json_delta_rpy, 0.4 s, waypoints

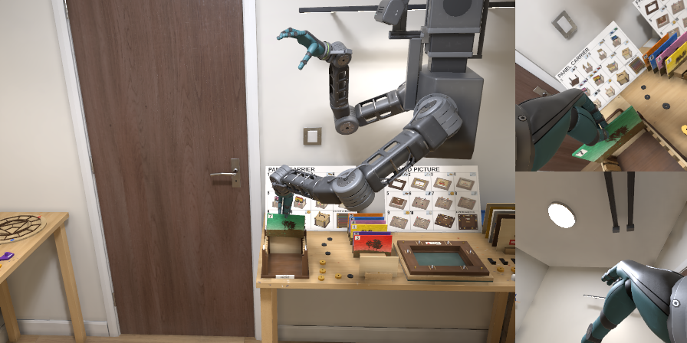R 503 91 834, 53 77 -34, 48 6 88, 96, tips 15 -12 123, 21 106 124, 4 106 125, -13 107 122. L 536 45 203, 8 0 -100, -6 100 -1, 1, tips 16 -39 124, 20 -55 125, 4 -54 125, -13 -53 121. Base. Camera 241 1653 992, 23 -91 -35, -97 -24 -3

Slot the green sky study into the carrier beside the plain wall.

{"right": {"position": {"x": -0.2, "y": 0.2, "z": 0.1}, "rotation": {"roll": -0.1, "pitch": -0.5, "yaw": -0.3}, "thumb": {"thumb_x": -0.1, "thumb_y": 0.1, "thumb_z": 0.0}}, "left": {"position": {"x": 0.0, "y": 0.0, "z": -8.0}, "rotation": {"roll": -0.3, "pitch": 1.4, "yaw": 0.5}, "grip": 0.00, "thumb": {"thumb_x": -1.0, "thumb_y": -4.0, "thumb_z": -1.0}, "index": {"index_x": 0.5, "index_y": 2.5, "index_z": -0.2}, "middle": {"middle_x": 0.1, "middle_y": 0.8, "middle_z": -0.2}, "ring": {"ring_x": 0.5, "ring_y": -0.1, "ring_z": 0.4}}, "base": {"forward": -0.4, "left": -0.1, "turn_left": 0.0}}
